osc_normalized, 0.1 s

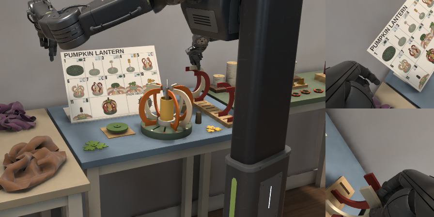R 507 -340 971, -9 -33 -94, 97 -26 0, 2, tips 13 32 105, 20 47 105, 6 46 106, -8 34 51, -17 33 46. L 574 334 1111, 0 0 -100, -82 57 0, 45, tips 13 0 104, 13 -79 105, 6 -37 62, -8 -34 55, -18 -32 50. Base. Camera -823 1020 1472, 71 -61 -35, -65 -76 1

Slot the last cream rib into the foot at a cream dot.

[0.001, 0.000, 0.003, 0.000, 0.000, 0.000, 1.00, 0.000, 0.000, 0.000, 0.000, 0.000, 0.000, 0.000, 0.000, 0.000, 0.000, 0.000, 0.000, 0.000, 0.000, 0.000, 0.000, 0.000, 0.000, 0.000, 0.000, 0.000, -0.13, 0.000, 0.000, 0.000, 0.000, 0.000, 0.000, 0.000, 0.000, 0.000, 0.000, 0.000, 0.000, 0.000, 0.000, 0.000, 0.000, 0.000, 0.000]
